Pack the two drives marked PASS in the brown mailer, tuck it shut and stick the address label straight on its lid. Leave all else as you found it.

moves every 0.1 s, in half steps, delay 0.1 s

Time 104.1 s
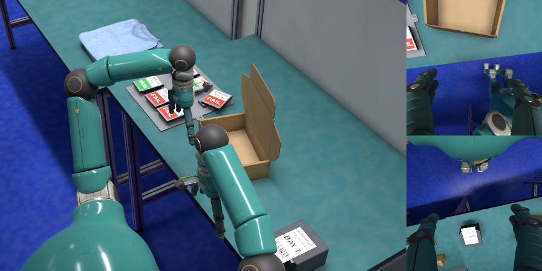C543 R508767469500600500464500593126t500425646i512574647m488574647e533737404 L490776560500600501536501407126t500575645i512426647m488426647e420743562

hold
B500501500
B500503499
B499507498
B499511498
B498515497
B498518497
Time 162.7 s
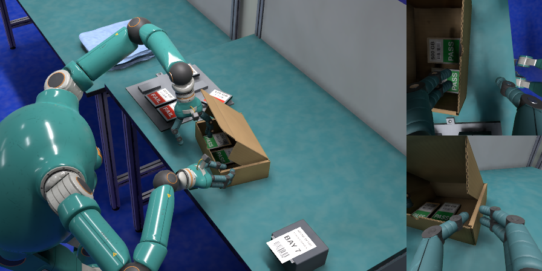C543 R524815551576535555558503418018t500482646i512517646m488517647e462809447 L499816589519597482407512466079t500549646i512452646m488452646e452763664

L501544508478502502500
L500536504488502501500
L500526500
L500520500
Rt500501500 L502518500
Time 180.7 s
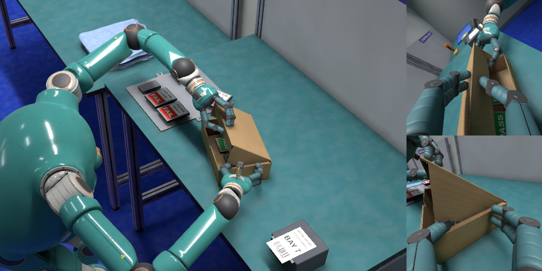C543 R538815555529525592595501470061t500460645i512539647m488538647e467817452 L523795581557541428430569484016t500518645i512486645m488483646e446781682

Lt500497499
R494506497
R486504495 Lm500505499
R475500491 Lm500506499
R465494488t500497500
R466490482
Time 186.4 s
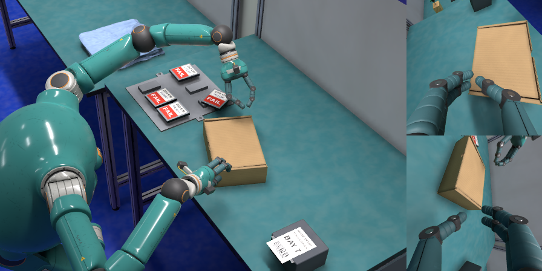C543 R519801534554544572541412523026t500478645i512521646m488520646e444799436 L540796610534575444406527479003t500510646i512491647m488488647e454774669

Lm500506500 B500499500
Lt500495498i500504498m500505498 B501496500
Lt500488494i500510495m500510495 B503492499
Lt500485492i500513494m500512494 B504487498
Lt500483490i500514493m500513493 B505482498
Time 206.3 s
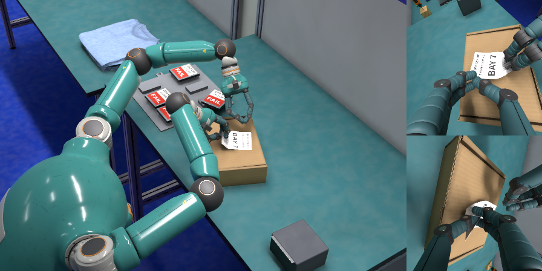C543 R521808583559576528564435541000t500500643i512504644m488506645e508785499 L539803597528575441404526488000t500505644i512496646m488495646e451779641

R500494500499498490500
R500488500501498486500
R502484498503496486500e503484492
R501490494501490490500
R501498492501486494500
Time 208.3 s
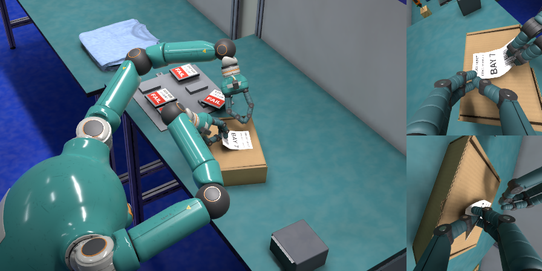C543 R521807581563568537550428547000t500499644i512503644m488505645e511785492 L539803597528575440404526488000t500505644i512496646m488495646e452779641

L499504486
L499510470
L498514458
L500514456
L499518468
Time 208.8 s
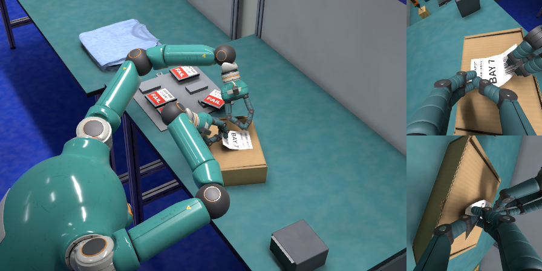C543 R521807581563568537550428547000t500499644i512503644m488505645e511785492 L539805591528576441404526488000t500505644i512496646m488495646e452780641

L500522484
L500520496
L500518500
L500516500
Ri500486492m500482490 L500516500e498494500
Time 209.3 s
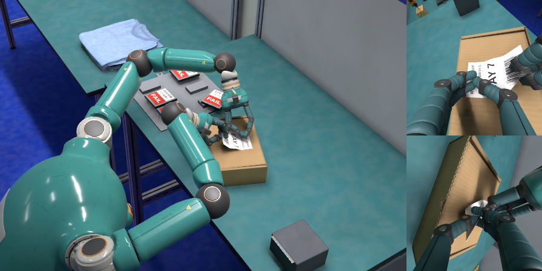C543 R521807581563568537550428547000t500499644i512503644m488506645e511785492 L539810587528575440404526488000t500505644i512496646m488496645e452781642

L500516502i500502499e500498500
Le502502500
hold
Rm500480489
Rt500512494i500489495m500485493
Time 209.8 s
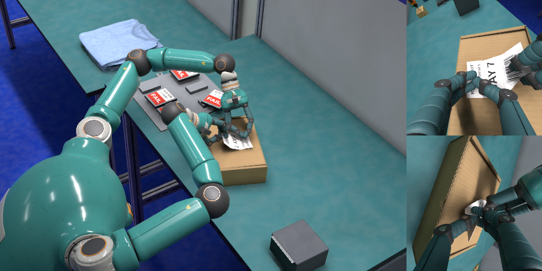C543 R521807581564568536550428548000t500499644i512502644m488506645e511785493 L539810587528575440404527488000t500505644i512497646m488496645e452781642

R500502500t500504498i500496498m500495498 L500514502
R500504500t500499500i500501500m500501500 L502518502
R502506500t500498500i500502500m500502500
R502506500t500496500i500504500m500503500
Rt500495500i500505499m500503499
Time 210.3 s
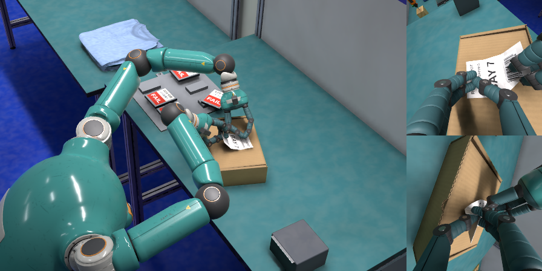C543 R520808581563568537550428547000t500498644i512503645m488509646e511785493 L539811587529575440404527488000t500505644i512497646m488496645e452781642

R502504500t500484502i500514501m500510500
R500504500t500480502i500517502m500511500 L500514502
Rt500477504i500519503m500507501
R498506502500498502500t500478504i500508502m500501501
R496508502t500478505i500500501
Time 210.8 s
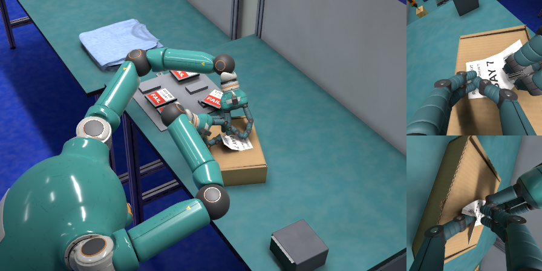C543 R521807581564567537550427547013t500490641i512520646m488519646e512786492 L538811587528575440404527488000t500505644i512497646m488498644e452781642

R494512499t500479505i500496500m500498500
R496512500t500480505
R500510502t500483505
R500502502t500493502
R496504502t500496502
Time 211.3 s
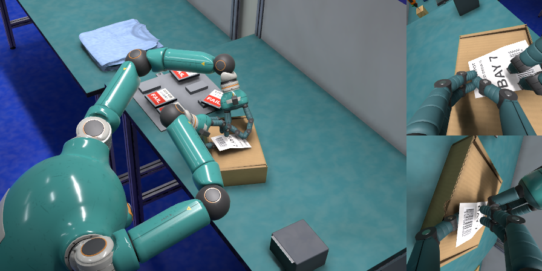C543 R520808581563568538550427547028t500472646i512517646m488517647e512786492 L539811587528575440404527488000t500505644i512497646m488497644e452781642

R496504500t500498502 Lt500495498i500505498m500503500
R496504502t500500501 Lt500486493i500511495m500510497
R496504502t500501501 Lt500478488i500517491m500516493
R496504502t500502500 Lt500479488i500517491
R496502500t500503500
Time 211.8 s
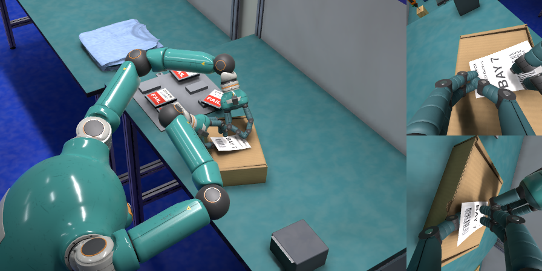C543 R518808581563568537550427547025t500475647i512517646m488517647e511786492 L539811587529575440404527488000t500501643i512498646m488497645e452781642

R496500500t500504500 Lt500483489i500515491m500514493
R496500502t500504499 Lt500486491i500513493m500512494
R496500502t500504499 Lt500491495i500508496m500508497
R496500500t500504499 Lt500497498i500504498m500503499
Lt500503500i500499500m500498501
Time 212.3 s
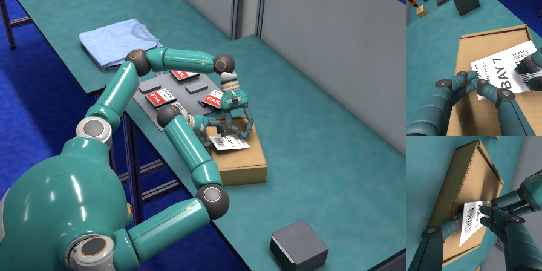C543 R517808581563568538550428547020t500480646i512517646m488517647e511786493 L539811587529575440404527488000t500501643i512498646m488497645e452781642

Rt500503499 Lt500502500
Lt500501500
hold
hold
hold
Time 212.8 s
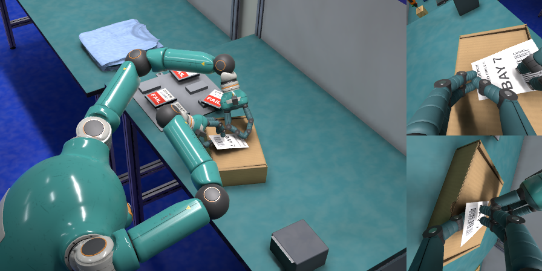C543 R517808580563568538550427547017t500483645i512517646m488517647e511786493 L539811587528575440404527488000t500504644i512497646m488496644e452781642

Rt500499500
R502502502
hold
Li500499500
hold
Lm500498502
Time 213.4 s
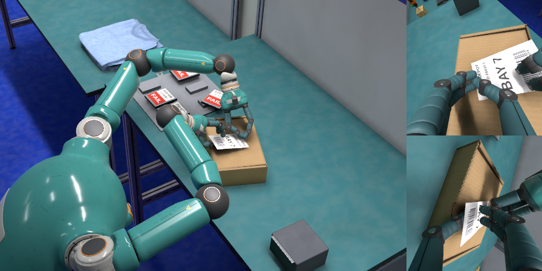C543 R517808581563568537550427547018t500482645i512517646m488517647e511786493 L539811587528575440404527488000t500504643i512496646m488496644e452781642

L502508502499502508500
L504502500498506516500t500501500
R502500504502504500500 L506494501496508524500
R501500510508510499500 L508484503493508527500
R496500516512518497500 L511478507491510531500
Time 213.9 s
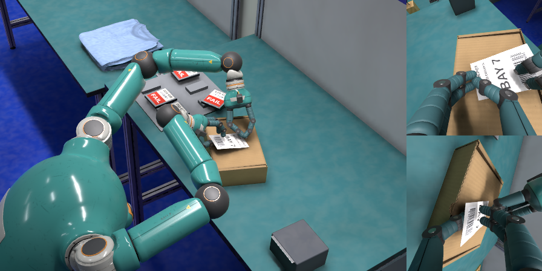C543 R517808581564568537551427545018t500482645i512517646m488517647e511786493 L539810587517576438401514491000t500504643i512496646m488495646e457781640

R496500520514520497500 L513480511493512531500i500501500
R498500520514520497500t500499500 L517484516493512531500m500501500
R500498518514520497500 L518486518493510531500
R503498514510516497500 L515488516493508527500
R507500507 L509492511496506518500
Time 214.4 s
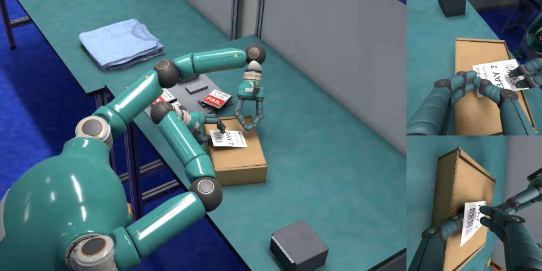C543 R517808586572561533556421525019t500481645i512517646m488517647e506787501 L542804591487571431401483502000t500505643i512497646m488495646e479782624

R510500503e500502502 L506498505497506514500t500499500e535486455
R510500501e502496496 L506498505497504512500e531472453
R512500501t500501500 L505494507499502506500
R518500502 L504494504
R520502504
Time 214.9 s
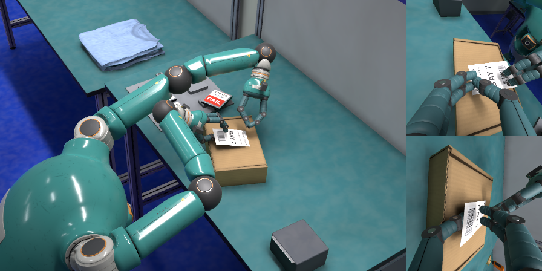C543 R520808587572561532556421524019t500482645i512517646m488517647e506787501 L543803593479569430403476505000t500504644i512497646m488495646e485778615

R520502504 Lm500501500
R514502501
Lm500502499
hold
hold
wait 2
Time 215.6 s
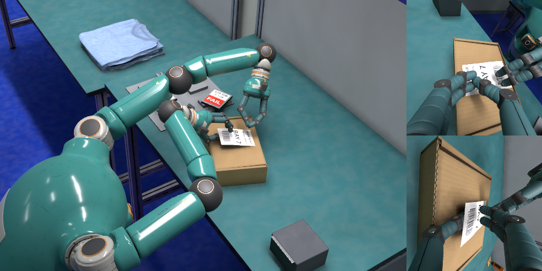C543 R523808587572561532556421524018t500482645i512517646m488517647e507787500 L544803593479569431403476505000t500504644i512497646m488496646e485778615

R498498500
hold
hold
L498500500
R500502500499502506500 L495502493e489492513
R500502500499502512500 L489504487e480486522
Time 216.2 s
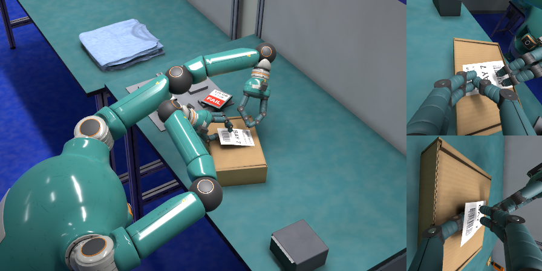C543 R523808587572561532556421524018t500482645i512517646m488517647e507787500 L543803593479569431403476505000t500504644i512497646m488496646e485778615

R502502502499502514500 L486504482
R502502502498502516500 L486506480
R502502502498502516500 L488506481
R504502500498502516500t500499500 L487510485
R504502500498502516500 L491516489
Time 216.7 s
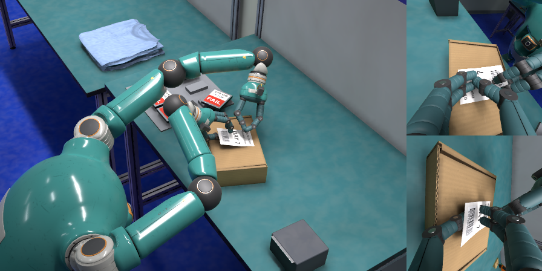C543 R523808588564570530566429524018t500482645i512517646m488517647e506787501 L540804588479569431403476505000t500504644i512497646m488496646e479776621

R502502502499502514500 L496518496
R500502502499500508500 L500518498
R500500500 L500516500
Rt500501500 L500516500
L500516500
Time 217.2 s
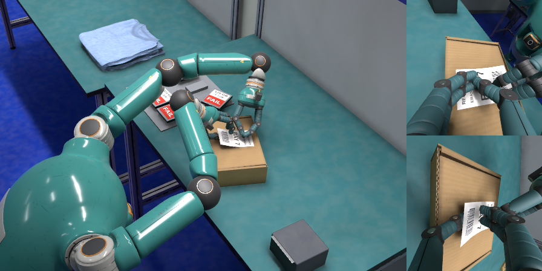C543 R523809588558576529573436524019t500481645i512517646m488517647e506787502 L539809587479569431403476505000t500504644i512497646m488496646e478777623

L500514502
L498516502
L498516502
hold
Lm500499501
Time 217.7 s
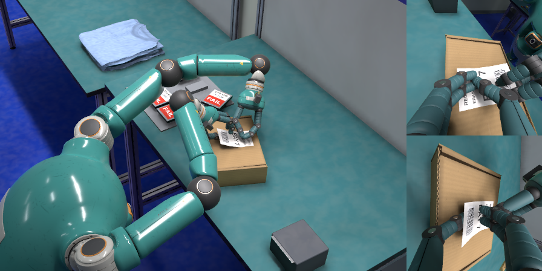C543 R523809588558576529573436524018t500482645i512517646m488517647e506787502 L539810587480568430403477506000t500505644i512497646m488498644e477778624

hold
hold
Lt500500499
R504500502
hold
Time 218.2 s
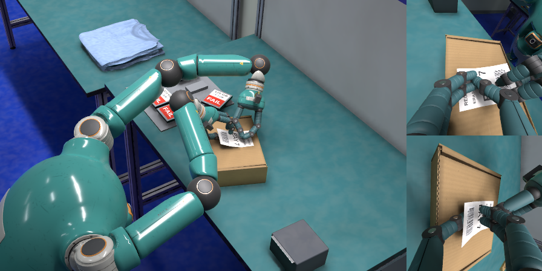C543 R523809588558576529573436524018t500482645i512517646m488517647e506788502 L539810586480568430403477506000t500505643i512497646m488498644e477778624

R504500502 Lt500498499i500501499
Lt500497499i500503499m500500501
Ri500501501
Lt500496499i500503499
R500502502i500502501 Lt500497499i500502499
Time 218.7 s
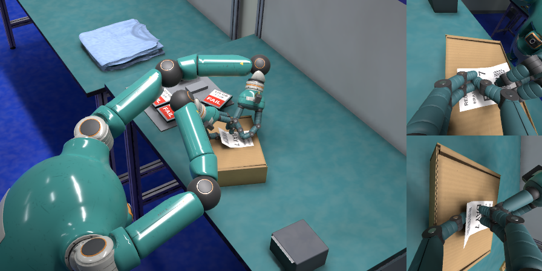C543 R524809588558576529572436524017t500482645i512516646m488517647e506787502 L539810586479568430403477506000t500505643i512498646m488498644e477778624

Rt500500501
R498502502 Lt500499499i500501499m500499501
R496500502i500502500 Lm500498501
R496500502 Lt500500499i500501500
R496500502i500500499 Lt500501500i500499500m500497502
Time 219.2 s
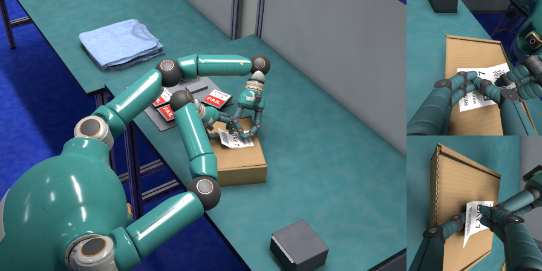C543 R523809588558576529573436524018t500482646i512517647m488517647e506788502 L539810586479568430403477506000t500505643i512498646m488498644e477778624

R496500502t500500499i500499500
R496500500
R496500500
R498502500 Li500501500
R496502502
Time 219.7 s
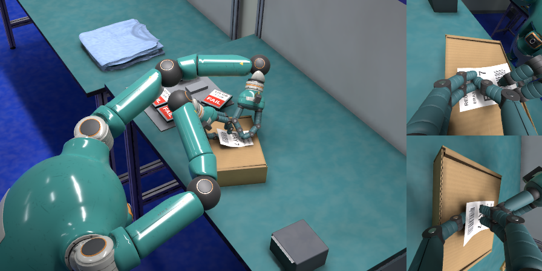C543 R522809587558576529573436524018t500482645i512517647m488517647e506788502 L539810586479569430403477506000t500506643i512497646m488498644e477778624

hold
R498500502
hold
hold
Li500501500
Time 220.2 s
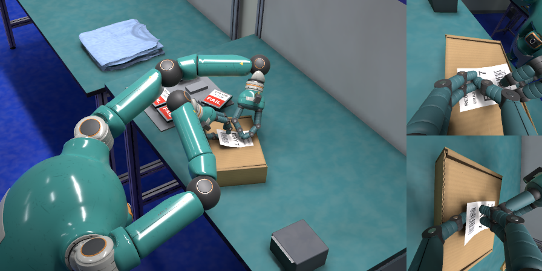C543 R521809587558576529573436524018t500482645i512517647m488517647e506788502 L539810586479569430403477506000t500506643i512497646m488498644e477778624

hold
R500500500
R498500500
R496502500
R496502502
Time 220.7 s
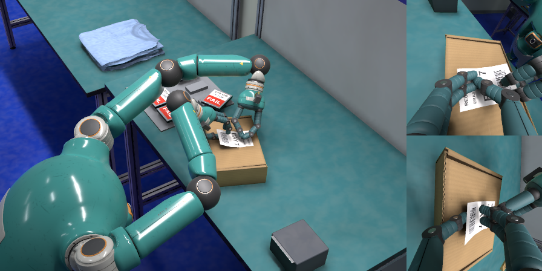C543 R521809587558576529573436524018t500482645i512517647m488517647e506788502 L539810586479569430403477506000t500507643i512498646m488498644e477778624

R496502502
R496500500
R496500500 Lm500496502
R496500500
hold
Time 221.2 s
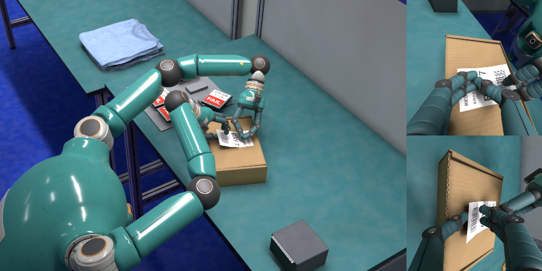C543 R519809587558576529573436524018t500482645i512517647m488517647e505788502 L539810586479569430403477506000t500507643i512498646m488498644e477778624

R496502502
R496502502
R496500500
R496500500
R496500502
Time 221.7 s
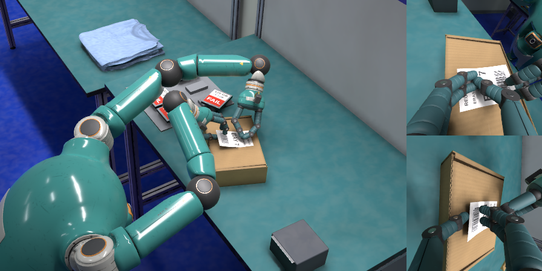C543 R518809587558576529573436524018t500482645i512517647m488517647e505788502 L539810586479569430403477506000t500507643i512498646m488498643e477778624

R494502501
R494500499
R496500500
hold
hold
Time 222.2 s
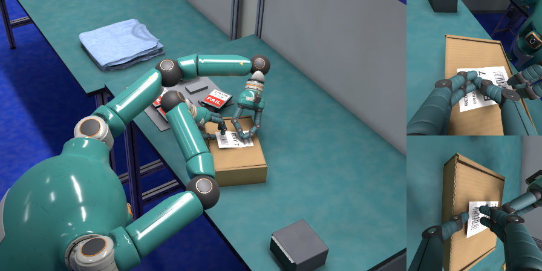C543 R517809587558576529573436524018t500482645i512517647m488517647e505788502 L539810586479569430403477506000t500507643i512498646m488498643e477778624

hold
hold
R503492492504500500500
R502484478510500499500e521494468
R503486454518500498500e538510446
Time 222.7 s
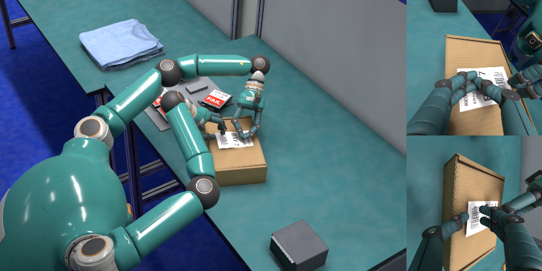C543 R517807586558576531572435523018t500482645i512517647m488517647e507787500 L539810586479568430403477506000t500507643i512498646m488498644e477778624

R505494434524498496500e550526421
R518500421524498498500e551538409
R532502421518498498500
R545508436510500499500
R549510455
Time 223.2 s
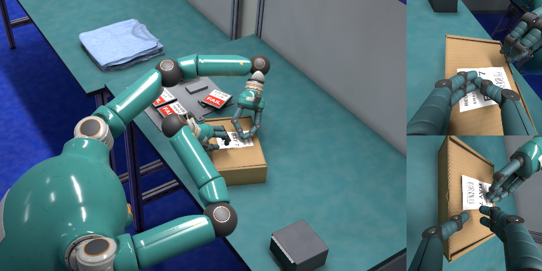C543 R520806569559567544571430512018t500482645i512517647m488517647e517794482 L539811586479569430403477506000t500507643i512498646m488498643e477778624

R535518475
R519522490
R508524497 L492510503502498500500
R506524499 L484506500502498498500
R504518500 L474506497503498494500m500497502
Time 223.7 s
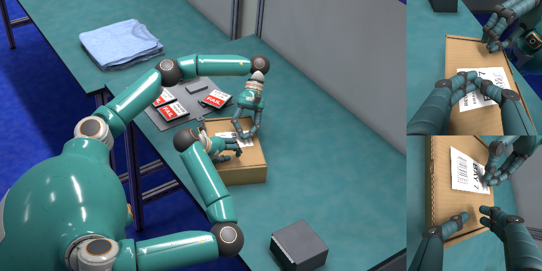C543 R528810562559566546570430510016t500484645i512517647m488517647e520799472 L539810587480569430403477505000t500507643i512498646m488498644e476778625

Rt500495502 L466506495501496492500m500498502
Rt500493503 L462508494501496490500t500499500
Rt500491504 L462508494503496488500
Rt500490504 L462508494503496488500e442488532
Rt500489504 L462508494501496490500
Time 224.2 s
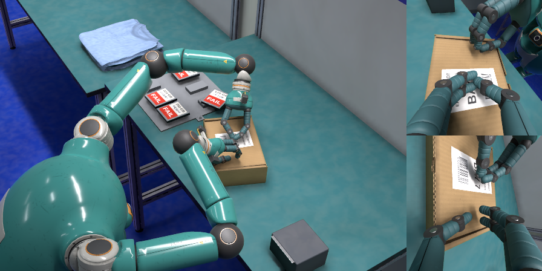C543 R528811562559566546570430510012t500488643i512517647m488517647e520800472 L530811585489571431401486502000t500506643i512498646m488497644e464776634

Rt500488504 L462508494501496490500
Rt500487504 L462508494503496490500m500499501
Rt500486504 L464508494503496490500
Rt500485505 L470508495501496492500t500499500m500500501
Rt500485505 L482506498
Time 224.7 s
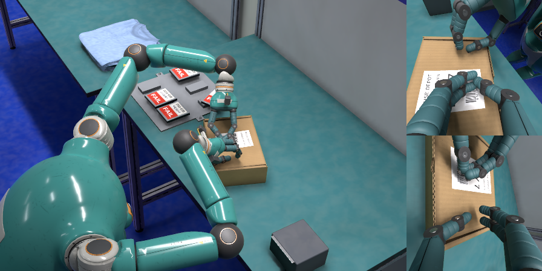C543 R528811562559566546570430510014t500486644i512517647m488517647e520800472 L520811583500573432400497497000t500506643i512498646m488496645e448774641

Rt500484505
Rt500484505
Rt500483504
Rt500482504 L500508498t500499500
L505508488
Rt500482504 L510508477
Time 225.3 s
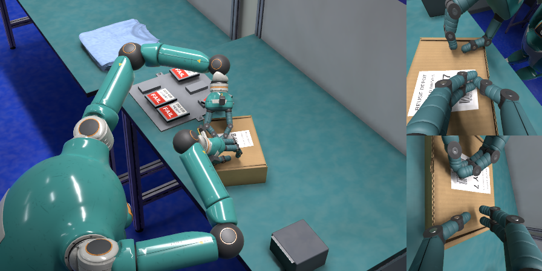C543 R528810562560566546570430510015t500485645i512517647m488517647e520800472 L519811583502573432400498496000t500506644i512497646m488496645e447774642

Rt500481504 L523508474
L534508479
Rt500480505 L547508491
L554508499e547494477
Rt500480505 L558508506e545498476
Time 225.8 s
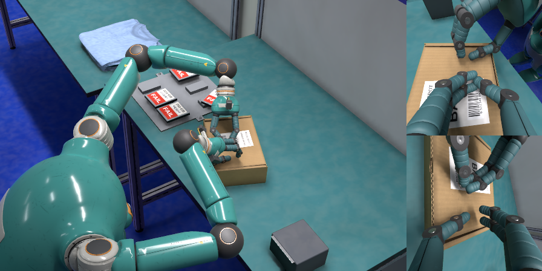C543 R528810562560566546570429510016t500484645i512517647m488517647e520800472 L525811578501573432400498496000t500507644i512498646m488500644e454774639

Rt500480504 L559508508e549504475
Rt500480504 L559510510e549506473
L557510514t500499499
L539510528
L520512544
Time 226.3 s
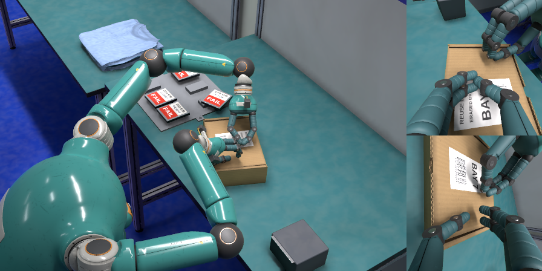C543 R528810562560566546570429510016t500484645i512517647m488517647e520800472 L539810580500573432400498497000t500507644i512498646m488501643e466774632

L504512557m500495502
L492512558502500500500m500496502
L474512540
L456512518m500497502
L445514507
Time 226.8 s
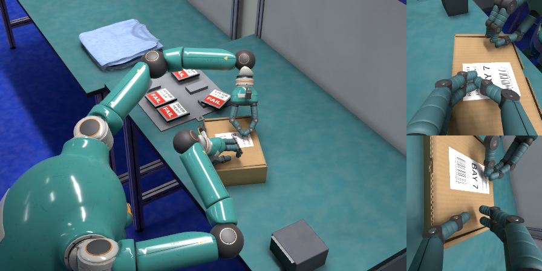C543 R528810562560566546570429510017t500483645i512517647m488517647e520800472 L539810590501573431400499497000t500507644i512498646m488495645e464776634

L441518502m500506498
L442518500
L442518500e450496521
L446518501m500511497e454496517
L454516501t500499500e463496512
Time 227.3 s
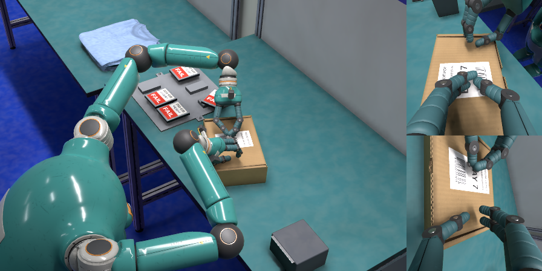C543 R528810562560566546570429510017t500483645i512517647m488517647e520800472 L525810589503573431400500497000t500506644i512498646m488485649e451775640

L471516505e479502508
Le496500502
Rt500480504 Lt500499500
hold
R502516500 L498508502
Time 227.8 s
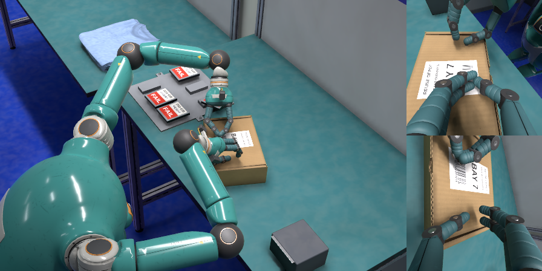C543 R528810562560566546570429510017t500483645i512517647m488517647e520800472 L519811589502573432400499496000t500506644i512498646m488494646e445774642

R502502500 L498492502t500507501i500493501m500494501
R500486498t500476503i500504500m500504500 L500474504t500523502i500478501m500485501
R495468491t500468500i500513500m500512500 L501454510t500530502i500473501m500471501
R489458485t500463496i500521500m500520500 L498448518t500526500i500479500
R488454481t500468494i500520500m500519500 L497452526i500482499m500482499
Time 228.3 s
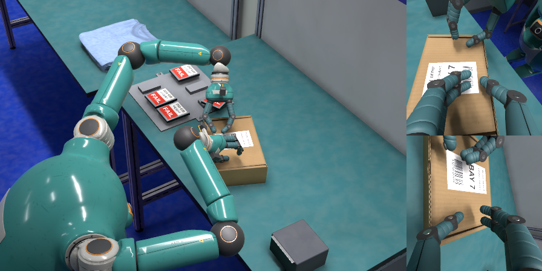C543 R528806561559566545571430510037t500466647i512520647m488521647e520797472 L519806590501573432400498497025t500524646i512482647m488482647e446773642

R486456478t500496499e501468488 L497458532t500506499
R486458477t500513502e500454482 L497458534
R486458477t500518503e498446478 L497458534i500497500m500498500
R486458477t500512501e497444474 L497458534t500499500
R486462477e495444473 L499460534
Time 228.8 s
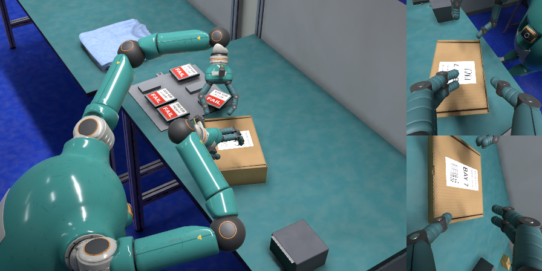C543 R524794555560566545570430511067t500455646i512540647m488539647e520784467 L518792599501573432400498497057t500538645i512464646m488464646e446771641

R486466478e494456477 L499464530e505492494
R490472483t500501500e494466481 L498470524e509490493
R495484489e495478487 L499484514e505494494
R498494496 Le502500498
hold
